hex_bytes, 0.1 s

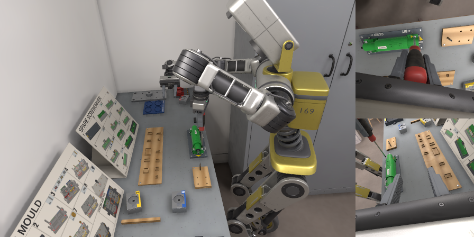R -83 566 1165, -5 47 -88, -100 0 5, 50. L 67 574 896, 0 100 0, -30 0 -95, 29. Base. Camera 758, -4 52 85, 100 7 0

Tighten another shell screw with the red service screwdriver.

8008008008008008008AD80C80180F8007FD62ACC6800800800
